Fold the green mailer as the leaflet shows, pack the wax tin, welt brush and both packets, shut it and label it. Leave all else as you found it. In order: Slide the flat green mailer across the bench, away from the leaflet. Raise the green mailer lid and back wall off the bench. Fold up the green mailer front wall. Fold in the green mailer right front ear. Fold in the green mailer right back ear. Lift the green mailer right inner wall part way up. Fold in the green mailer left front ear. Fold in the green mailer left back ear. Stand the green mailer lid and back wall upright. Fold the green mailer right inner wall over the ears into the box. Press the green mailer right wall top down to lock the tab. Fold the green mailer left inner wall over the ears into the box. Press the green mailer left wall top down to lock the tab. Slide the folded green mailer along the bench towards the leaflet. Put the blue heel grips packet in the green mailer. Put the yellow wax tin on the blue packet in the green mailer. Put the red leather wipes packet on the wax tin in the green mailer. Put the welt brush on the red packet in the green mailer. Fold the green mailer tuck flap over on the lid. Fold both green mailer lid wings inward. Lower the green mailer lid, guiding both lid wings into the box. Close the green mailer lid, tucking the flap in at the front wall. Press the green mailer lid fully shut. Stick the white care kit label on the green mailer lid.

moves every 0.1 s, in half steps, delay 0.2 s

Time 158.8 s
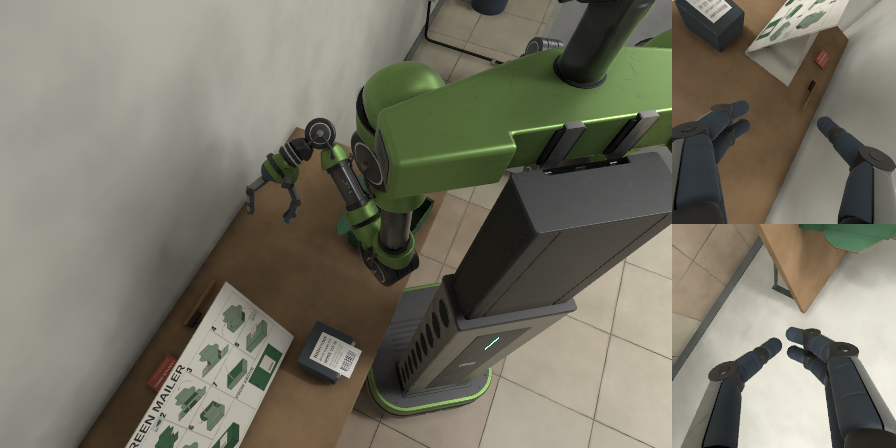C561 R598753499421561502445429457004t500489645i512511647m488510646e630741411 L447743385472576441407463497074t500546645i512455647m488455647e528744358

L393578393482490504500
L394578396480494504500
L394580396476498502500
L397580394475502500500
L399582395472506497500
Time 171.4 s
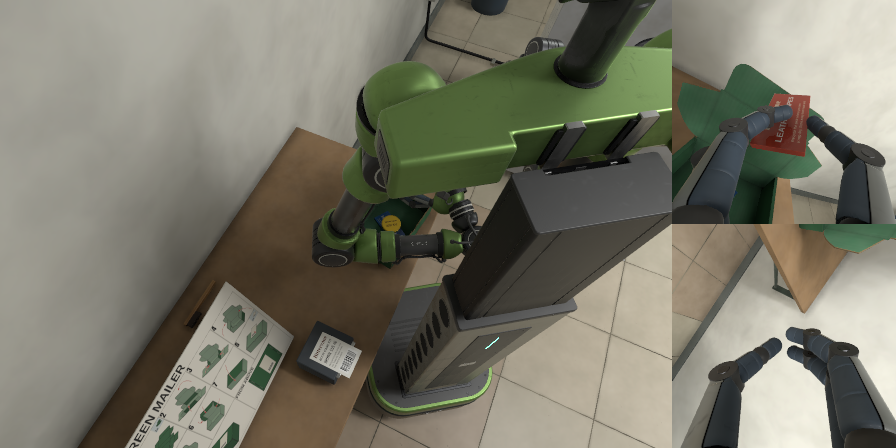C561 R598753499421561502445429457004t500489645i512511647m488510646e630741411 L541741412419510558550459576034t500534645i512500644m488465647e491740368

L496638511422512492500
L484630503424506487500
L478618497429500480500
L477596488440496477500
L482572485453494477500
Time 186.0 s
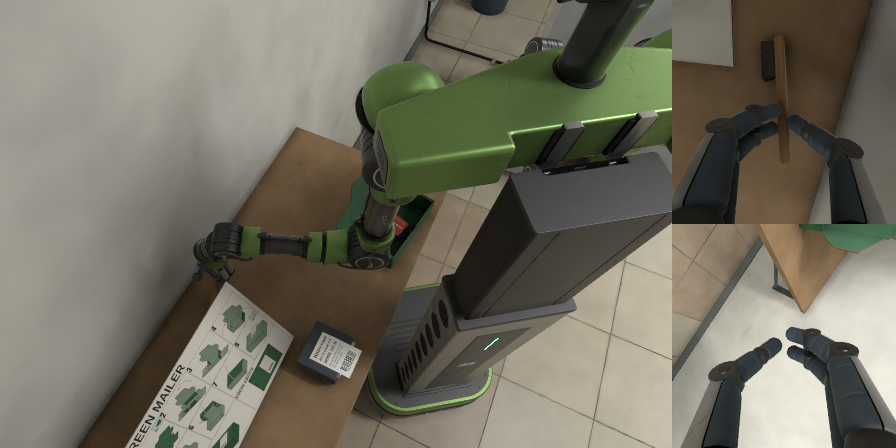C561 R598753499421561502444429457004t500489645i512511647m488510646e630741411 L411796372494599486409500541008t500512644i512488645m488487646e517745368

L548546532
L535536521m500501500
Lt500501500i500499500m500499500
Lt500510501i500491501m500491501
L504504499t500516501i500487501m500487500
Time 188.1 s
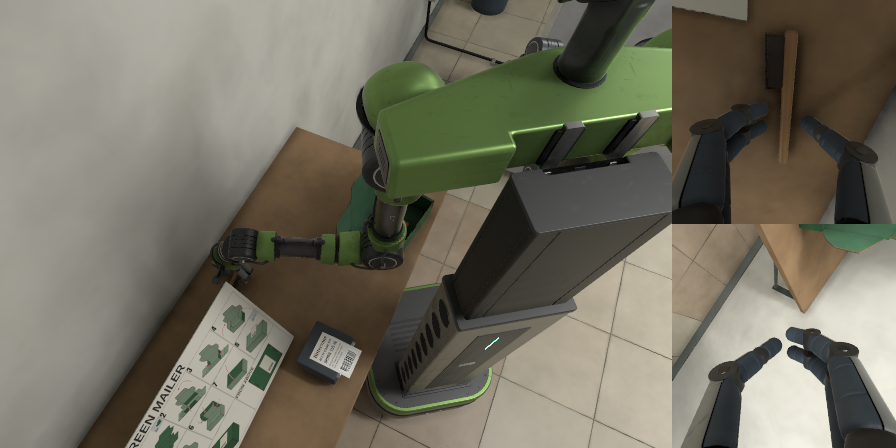C561 R598753499421561502445429457004t500489645i512511647m488510646e630741411 L416805372499600497406500534035t500527645i512475646m488474646e520745367

hold
Lm500499501
hold
Lt500497501i500503501m500503501
L501502498t500496500i500504500m500504500
Lt500495500i500505500
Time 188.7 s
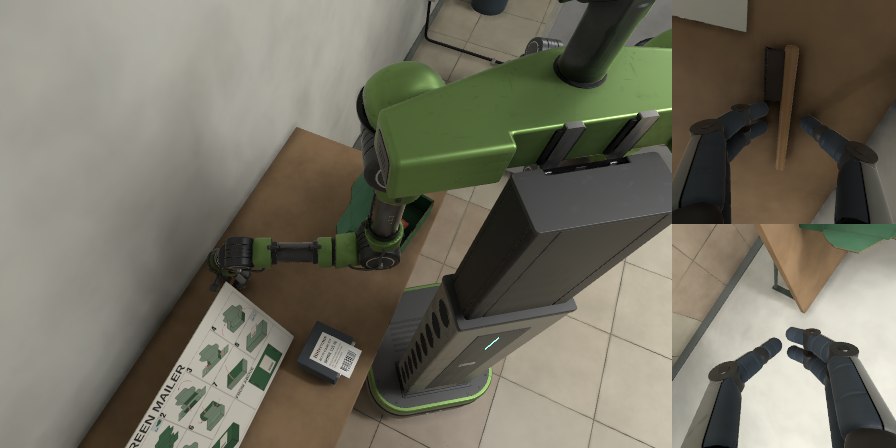C561 R598753499421561502445429457004t500489645i512511647m488510646e630741411 L416805371499600499405500533034t500527645i512475646m488475646e519745367

Lt500494500i500505500m500505500
L503502499i500505500m500504500
Lt500495500i500505500m500504500
Lt500495500i500505500m500505500
Lt500495500i500505500
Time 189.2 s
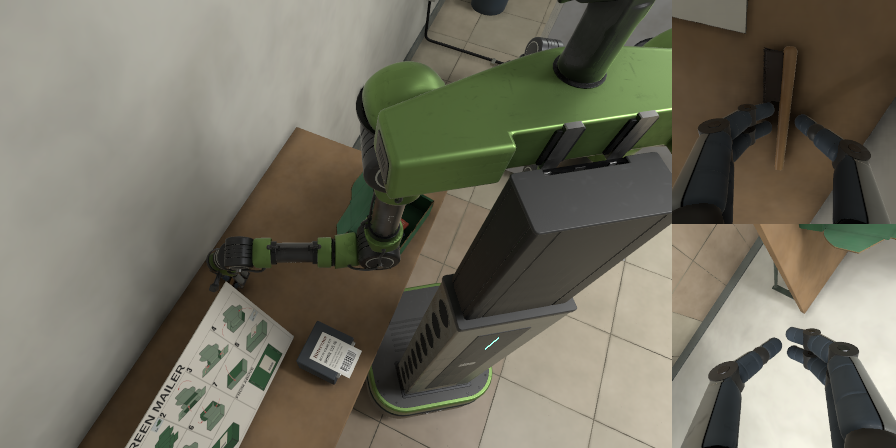C561 R598753499421561502445429457004t500489645i512511647m488510646e630741411 L416805371499600499405499533021t500520646i512482647m488481646e519745367

Lt500495500i500505500m500504500
Lt500495500i500505500m500505500
Lt500495500i500505500m500505500
L503494499t500499500i500501500m500505500
L503486499t500499499i500502499m500501500
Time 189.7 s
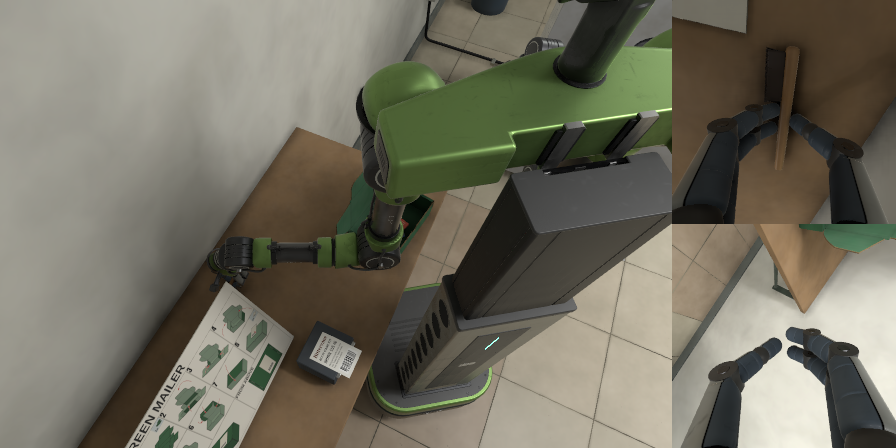C561 R598753499421561502445429457004t500489645i512511647m488510646e630741411 L416805371499600499405499533010t500514646i512488647m488487647e519745367

L503468499t500495498i500504498m500502499
L501450498t500491497i500507498m500504498
L503438499t500490496i500508497m500506497
L503436499
L501452498m500507498
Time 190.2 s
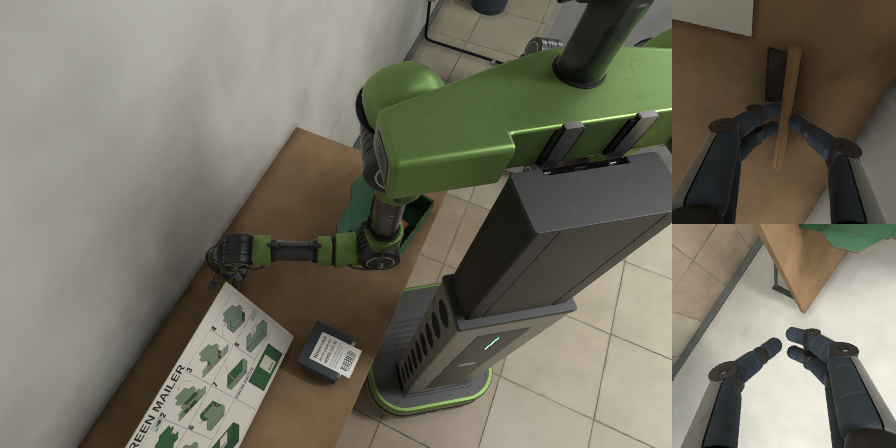C561 R598753499421561502444429457004t500489645i512511647m488510646e630741411 L416797371499600499405500533007t500513645i512488647m488488646e519745367

hold
Lt500492497
L501496498
hold
hold
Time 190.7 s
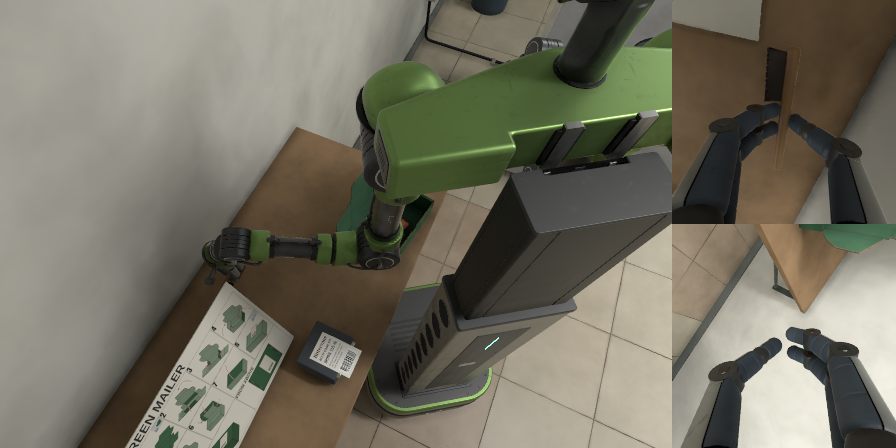C561 R598753499421561502444429457004t500489645i512511647m488510646e630741411 L416793371499600499405500533007t500513645i512488647m488488647e519745367

L531478532498516495500
L559458567494532492500
L583440596491544489500
L592434608491550490500
L596434609493552491500
L597434610496552494500
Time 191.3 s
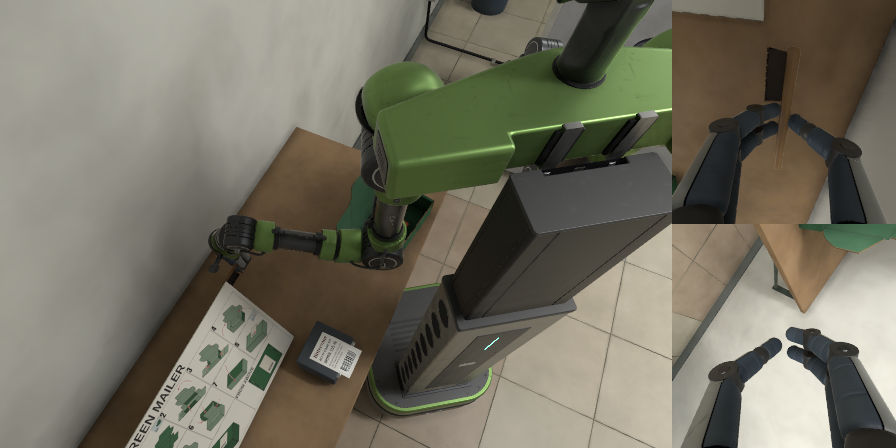C561 R598753499421561502444429457004t500489645i512511647m488510646e630741411 L424787381503600495412505547007t500513645i512488647m488488647e524745367

L599434611497552497500
L602434609498550499500
L604436608500550500500
L604436608501552503500
L607438607503552503500
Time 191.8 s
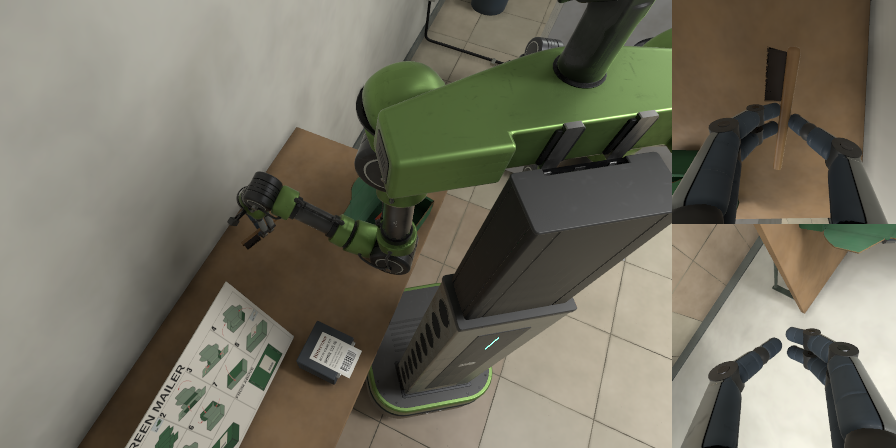C561 R598753499421561502444429457004t500489645i512511647m488510646e630741411 L445773405501599489436509576007t500513645i512488647m488488647e530744363

L610440606506552506500
L610440604510552508500m500508497
L610442604512552508500
L612442604516552510500
L612444604518552510500
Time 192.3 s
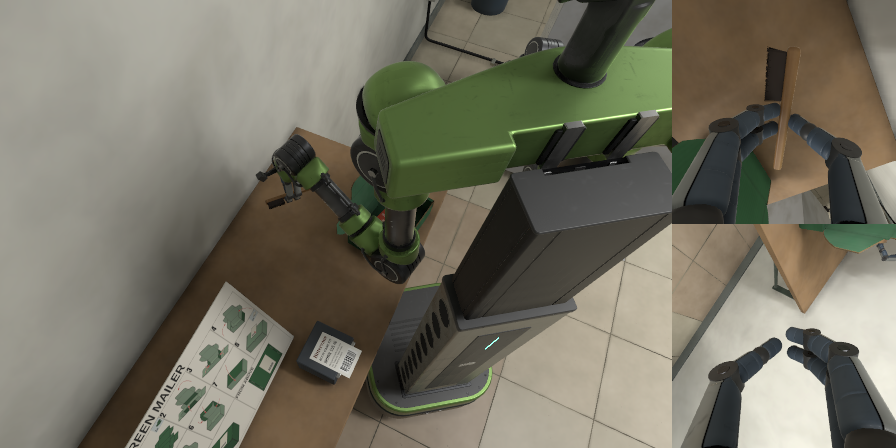C561 R598753499421561502445429457004t500489645i512511647m488510646e630741411 L464762424494600492463505593007t500513645i512488647m488488647e529744358

L612444604521552512500
L612446604523552512500
L613446601525550513500
L616448599526550511500
L622450593526550511500
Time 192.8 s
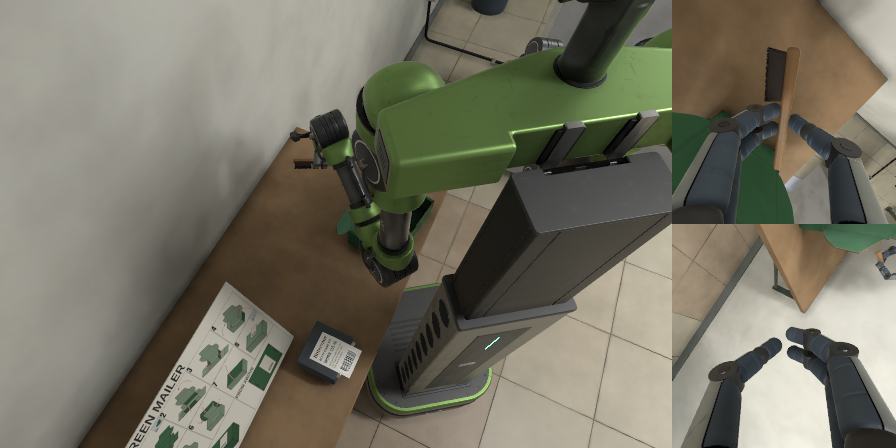C561 R598753499421561502445429457004t500489645i512511647m488510646e630741411 L487750447485598510500490600007t500513645i512488647m488488647e524744357

L628452589526552511500
L634456578526552511500
L642460568526554511500
L649466554523558512500
L653476536521562514500
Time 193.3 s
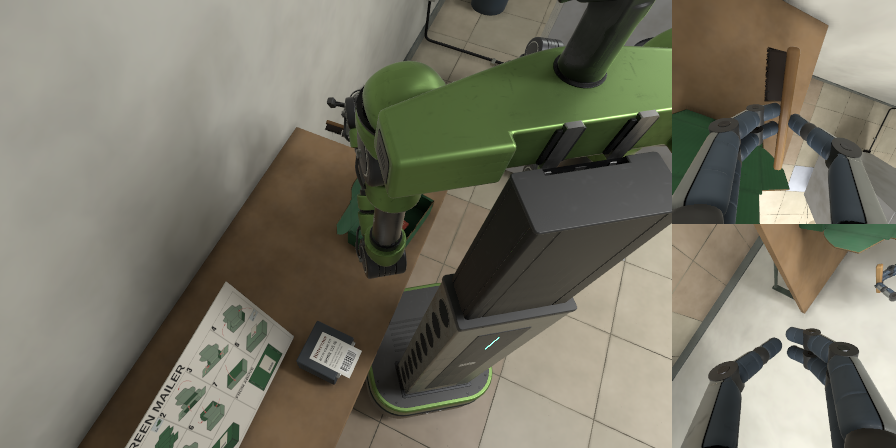C561 R598753499421561502445429457004t500489645i512511647m488510646e630741411 L509742463483594529532478592007t500513645i512488647m488488647e520744362

L657490510514566515500
L655504486508568520500
L645522455502572524500
L631538427497574528500
L608554402489576532500
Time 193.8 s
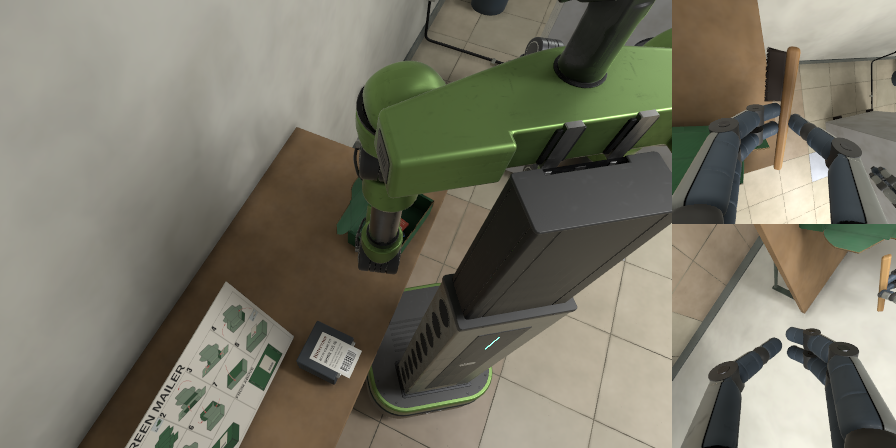C561 R598753499421561502445429457004t500489645i512511647m488510646e630741411 L542740467488589545573477565007t500513645i512488647m488488647e519744362

L583566387484576535500t500493498m500508496
L551578376477572535500
L524586371474568533500
L494590371469558529500
L471592376466548524500
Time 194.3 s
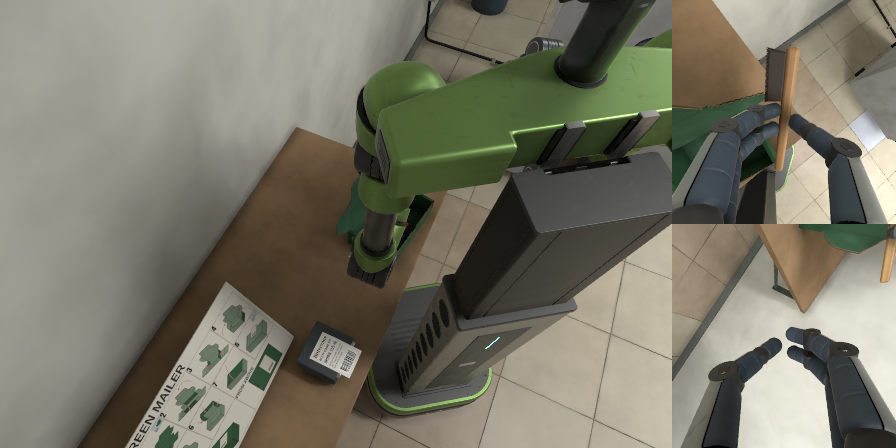C561 R599753499421561502445429457004t500489645i512511647m488510646e630741411 L557751448489590542596499527007t500513646i512489647m488489646e512743351

L449592383462532519500
L434592392460518512500
L426586407458500505500
L426580419460486499500
L437566438465476496500
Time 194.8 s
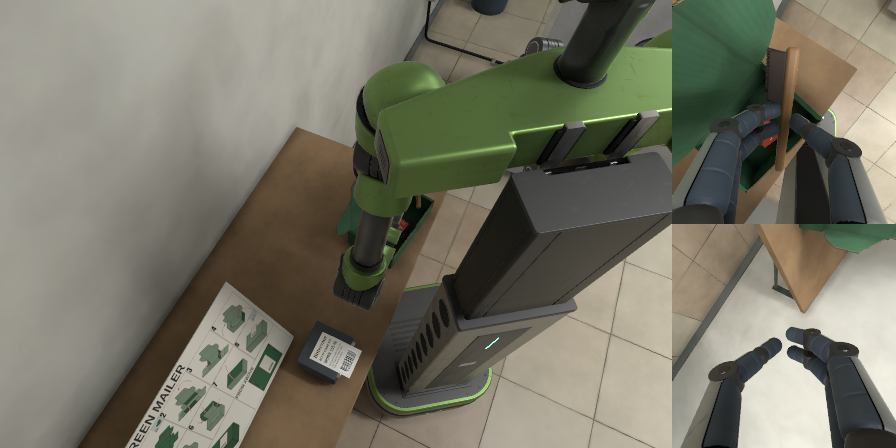C561 R598753499421561502445429457004t500489645i512511647m488510646e630741411 L550769425485596523599516499007t500514646i512489647m488489646e506738336

L449552453474474495500
L468532470482480496500
Lt500491497m500506498
L494506494496494499500
hold
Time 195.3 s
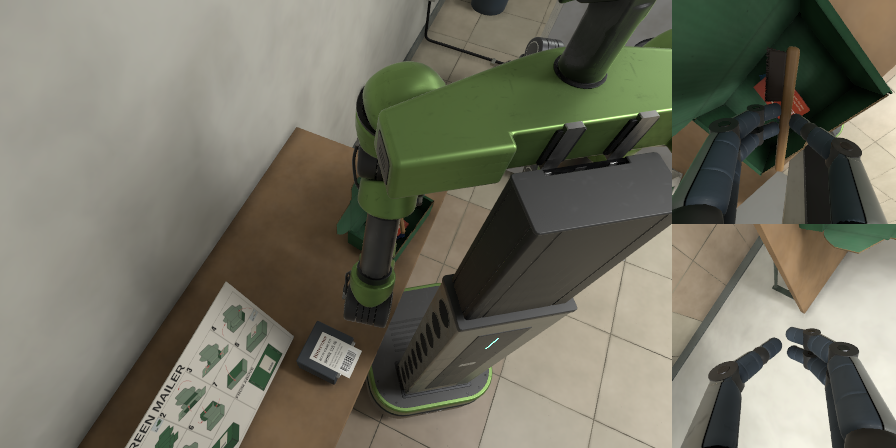C561 R598753499421561502445429457004t500489645i512511647m488510646e630741411 L539781414486599501599514510007t500514646i512489647m488489646e512736328

hold
hold
R489492490496526505500t500495500i500504500m500504500 L499520497
R476484483492554510500t500487500i500512500m500513500 L499542497
R466480476490574516500t500479500i500520500m500521500 L499560497
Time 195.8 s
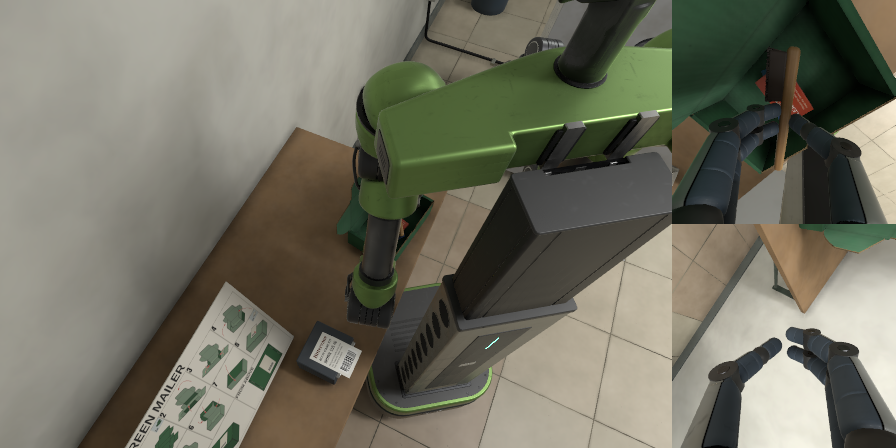C561 R598753499421561502444429457004t500489645i512511647m488510646e630741411 L538781414486599500598514511007t500513646i512489647m488488646e512736328

R464476470489582519500t500475500i500525500m500525500 L499564497
R464476469490586522500t500480500i500521500m500520500 L499556497
R464474469491586526500i500513500 L501544498
R462474468493584532500t500495500m500506500 L501530498
R463472466495584534500 L501520498t500494498i500506498m500505498
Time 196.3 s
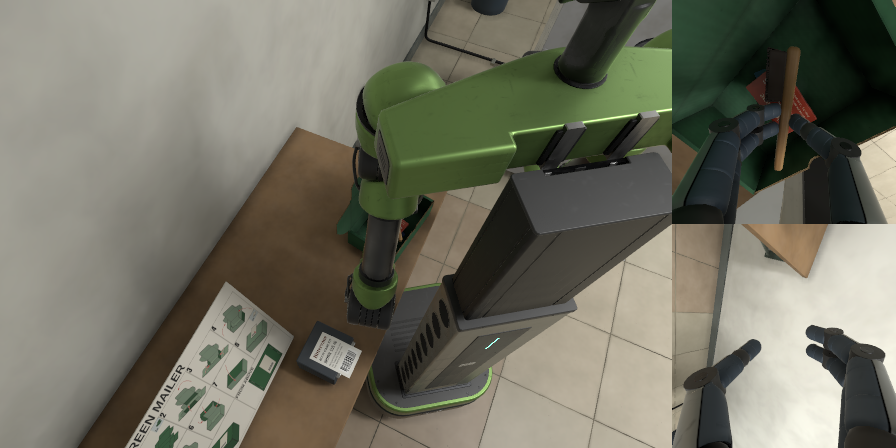C561 R592749495425553538440421492059t500461646i512537647m488537647e628744394 L538792414486599500598514511007t500513646i512489647m488488646e512735327

R462470464497582539500 Lt500498499i500502499m500502499
R462468464498580542500 Lt500501500i500499500m500499500
R462470464500572544500 Lt500502500i500498500m500498500
R465472467500564544500 L501498498t500504500i500497500m500497500
R472476471501552539500 L500476500t500505501i500496500m500496500
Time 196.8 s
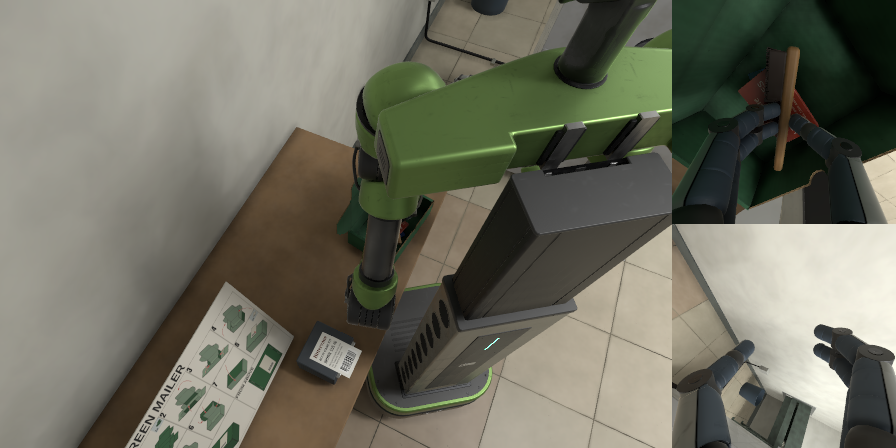C561 R585743490446539574465409522066t500458646i512541647m488541647e631744378 L538795414486599500598514511009t500513646i512487647m488487647e512735327

R478480478502540530500 L503444499t500506501i500496500m500496500
R486488485502526520500 L508404494t500503500m500498500
L515382488
L513402487i500500499
hold
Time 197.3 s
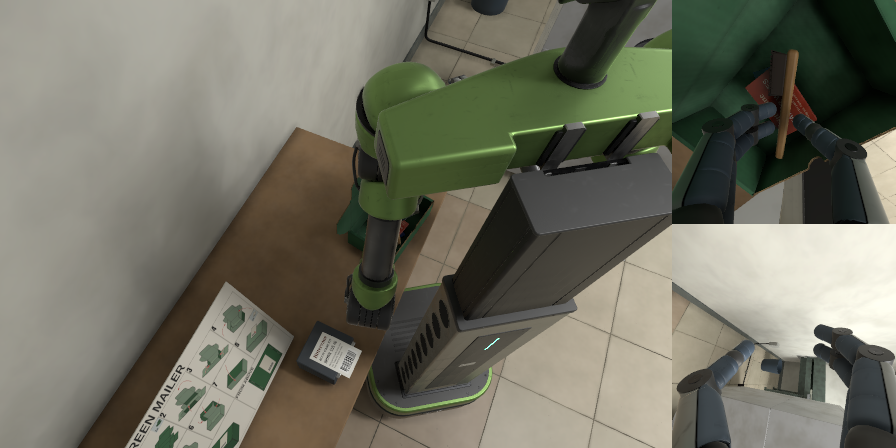C561 R580739486464528589494404528066t500458646i512541647m488541647e636744373 L539784413486599501598513511019t500519646i512482647m488482647e511735327

hold
L503492499
hold
hold
hold
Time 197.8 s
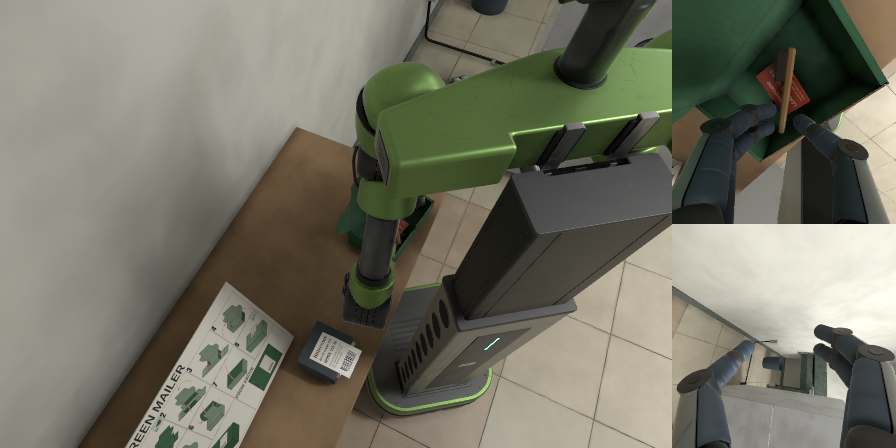C561 R580739485465528589495404528066t500458646i512541647m488541647e636744373 L540776412486599500598514511019t500519646i512483646m488482647e510735328

B497498506
B493493516
B488488528
B483483539
B478479549
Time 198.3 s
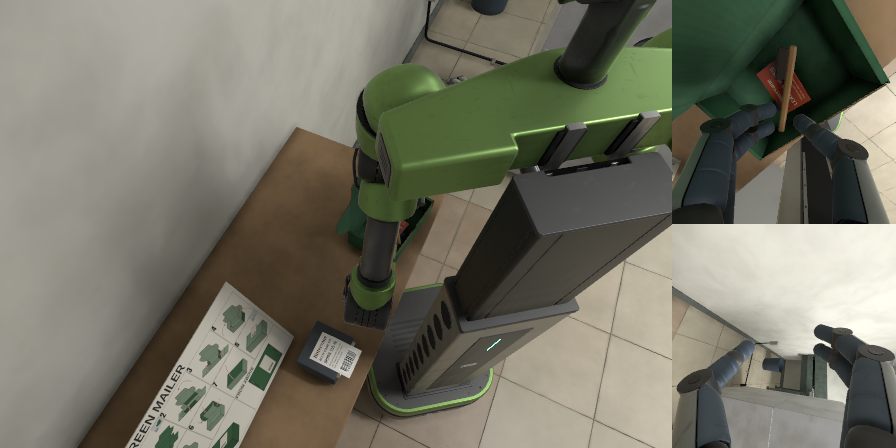C561 R577739484462528588494404528066t500458646i512541647m488541647e638744373 L540777410487599500598513514019t500519646i512483646m488482647e515736323

B475475558
B473472566
B471470571
B469468575
B468467578
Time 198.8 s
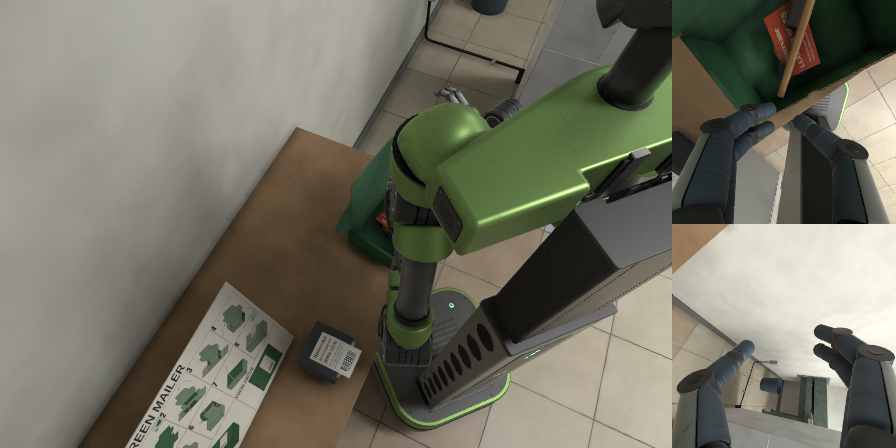C561 R566739471444528578488404526066t500458646i512541647m488541647e649744376 L546776391487599497593513534019t500519646i512483646m488482647e540736299

B467466579
B468467577
B469468574
B472470569
B474473562
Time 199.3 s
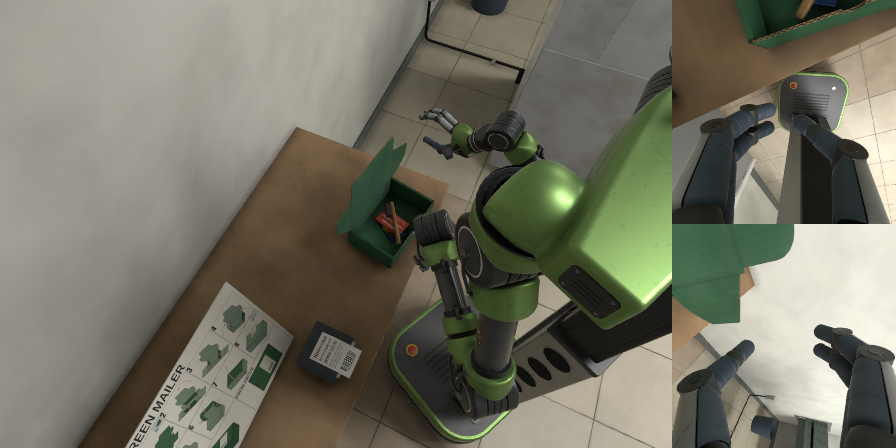C561 R555738448422528557481404521066t500458646i512541647m488541647e662744383 L561776365488599493577514562019t500519646i512483646m488482647e580736278

B477477554
B481481546
B485486535
B490491524
B495495512
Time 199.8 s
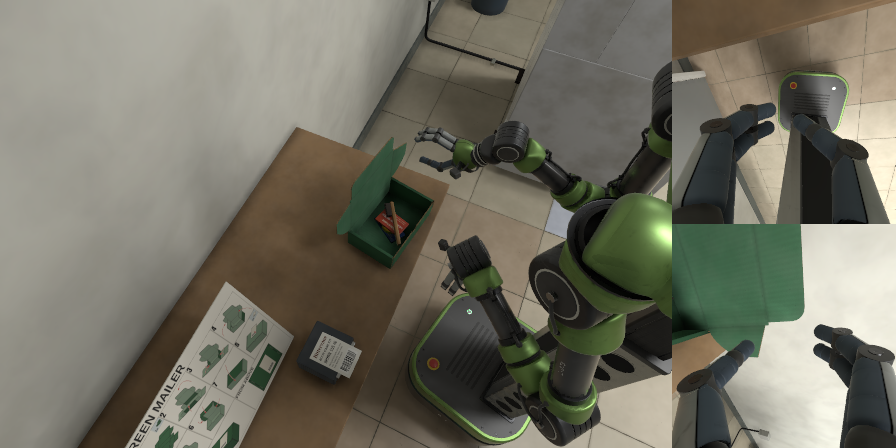C561 R552738434413528542477404517066t500458646i512541647m488541647e670744390 L573776354489599491565514575019t500519646i512483646m488482647e609736271

hold
hold
hold
hold
hold
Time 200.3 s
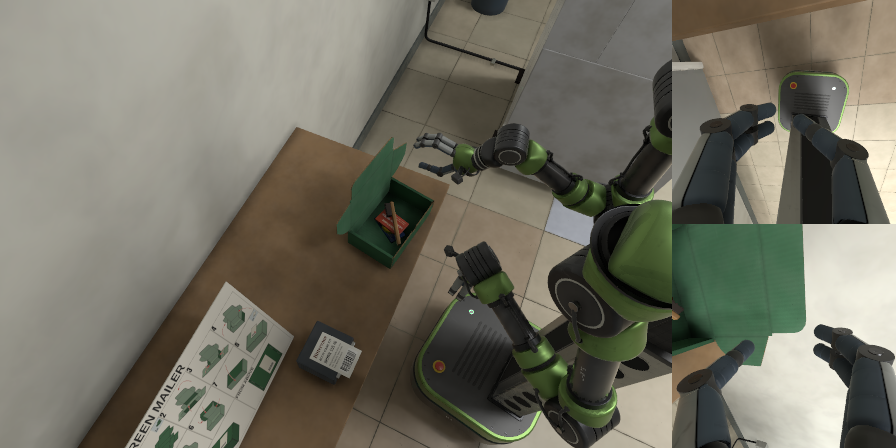C561 R551739432412528539477404517066t500458646i512541647m488541647e670744391 L574776352490599491562514577019t500519646i512483646m488482647e612736271

R498498496 L496498502503500501500t500501500i500499500m500499500
R470498488 L458496519515504508500t500509500i500490500m500491500
R436500478 L413494536532508515500t500516500i500483500m500483500
R414500471500498500500 L379490549543514523500
R412500470 L362488555550518529500
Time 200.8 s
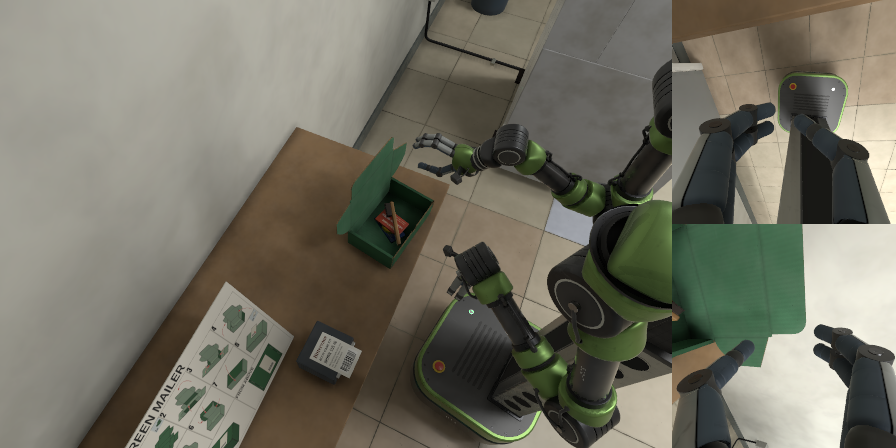C561 R549739431412528539477404517066t500458646i512541647m488541647e667744392 L571776353488599495563512577028t500524646i512478646m488478647e614736274

R424498473 L358484555551520535500i500496500
R443498479 L358482555552520537500
R464498487499500503500 L357480553554520540500
L356478552554520542500
L355476550557518548500
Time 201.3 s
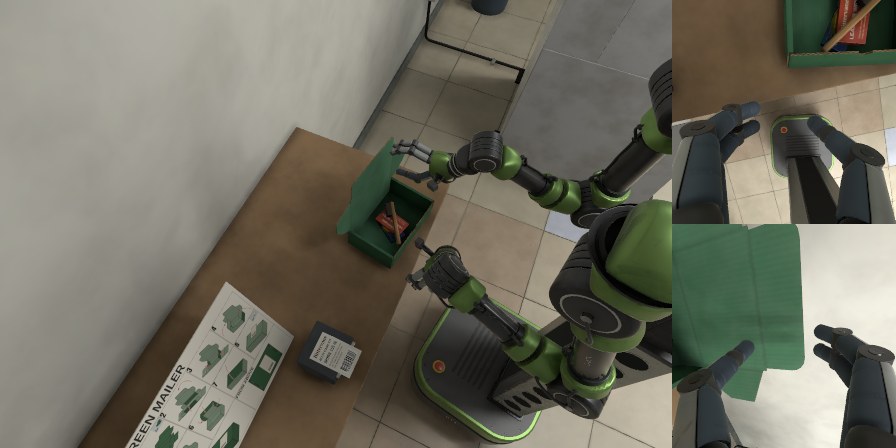C561 R534739426412528538477404516066t500458646i512541647m488541647e654745395 L544774365471591529571500570052t500535646i512466646m488466647e616740289

R499498498500500500500 L356472547559516551500
L365470538560512553500
L377470530556506550500
L398472519548502543500
L421478512539500534500
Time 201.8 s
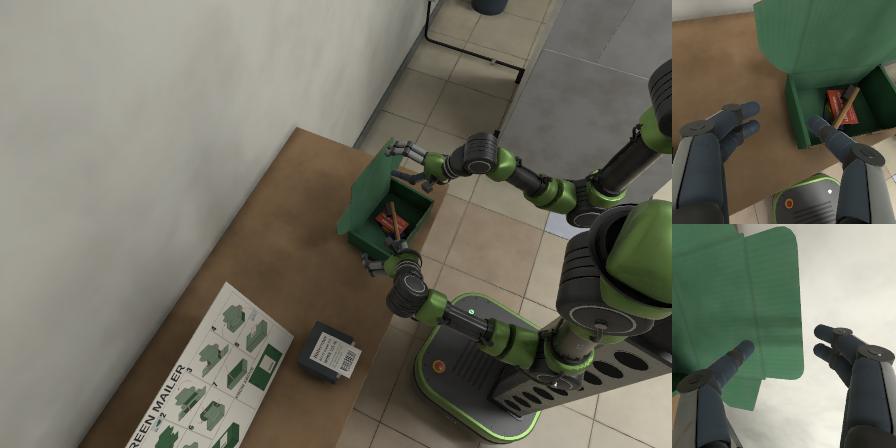C561 R532739426412528538477404517066t500458646i512541647m488541647e654745395 L515768376452560564579498561052t500535646i512466646m488465647e608743300

L452484506527498522500
hold
hold
L500498500501500502500
hold
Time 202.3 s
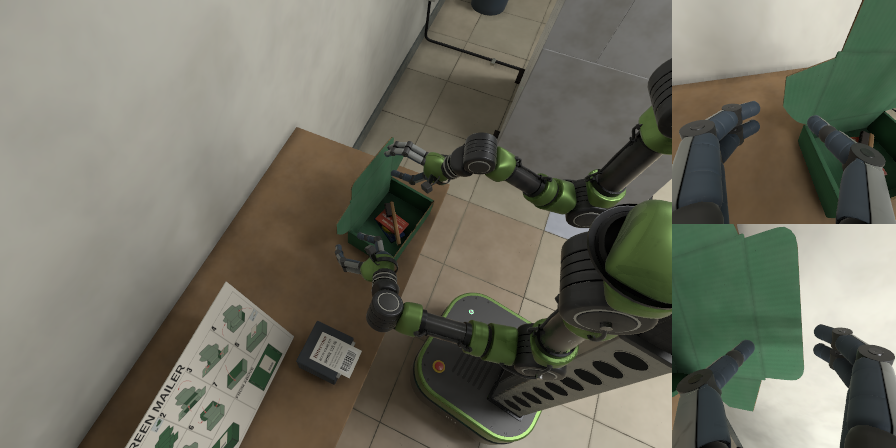C561 R532739425412528538477404517066t500458646i512541647m488541647e654745395 L502764378443535575580499561052t500535646i512466646m488465647e603744302

hold
R482500513491500487500
R461504526484500477500
R452516533485498479500
R457532530494498492500
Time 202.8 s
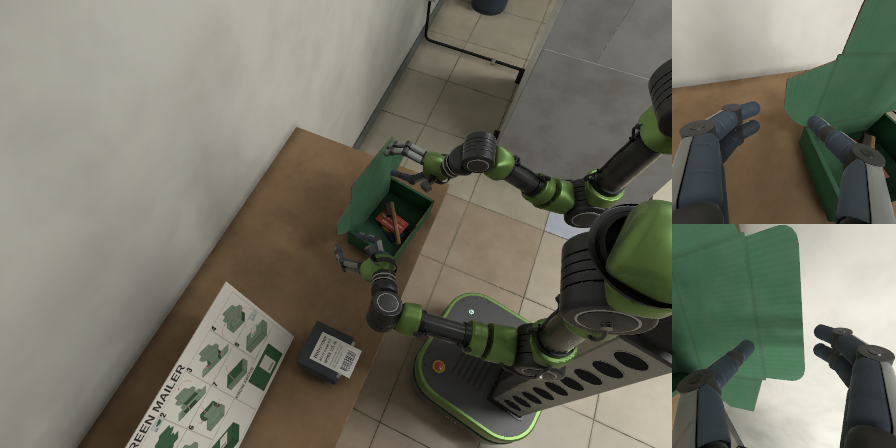C561 R529739428414535537471407521066t500458646i512541647m488541647e648744396 L502764378443535575580500561052t500535646i512466646m488465647e603744302

R476546519510500515500
R496552504524500535500
R513546491530500543500
R525532483533500544500
R529526481533500544500
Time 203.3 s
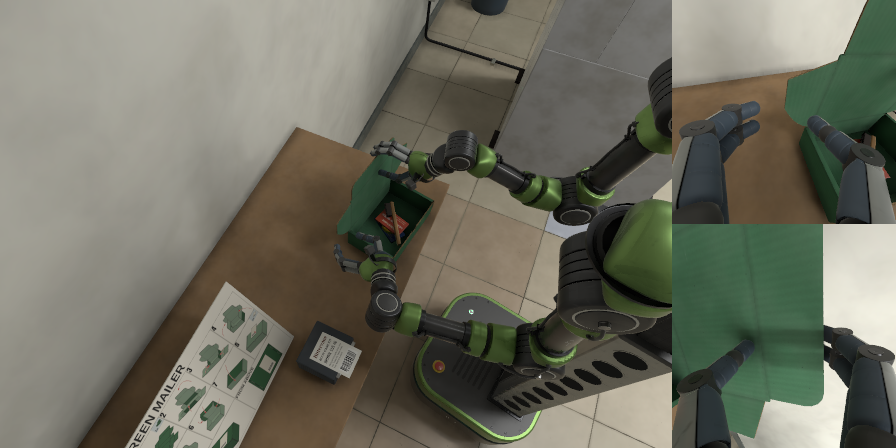C561 R524747431411523539481403514068t500458646i512544647m488541647e651744396 L502764378443535575580500560052t500535646i512466646m488465647e603744302

R529526481533500544500t500503500i500496500m500496500
R529528481533500544500t500509499i500491500m500491500
R529530481534498546500t500515498i500485499m500485499
R529534481534498546500t500515497i500483499m500483498
R529540481531498545500t500506499i500487500m500487499
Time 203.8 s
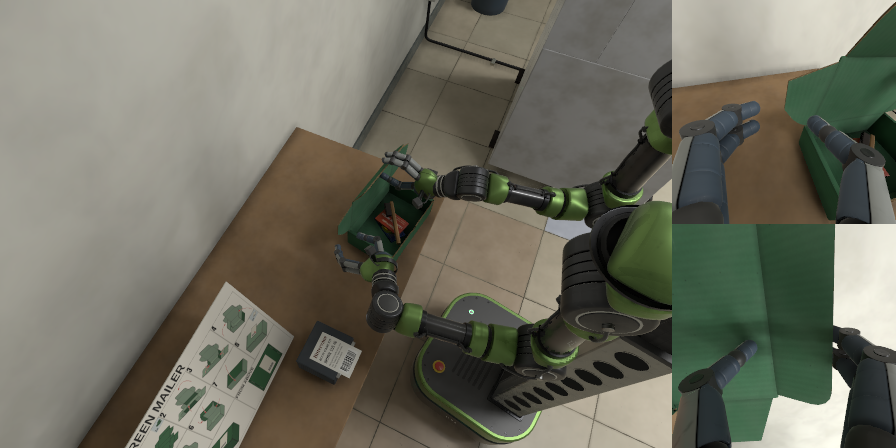C561 R529749428410488541510401492062t500466645i512547646m488543647e667744394 L502764378443535575580500561052t500535646i512466646m488465647e603744302

R522544482529498539500t500487502i500496501m500501501
R515546486524496535500t500484502m500505501
R508546489521496530500m500506501
R504552491515496521500m500503500
R500560496i500495499
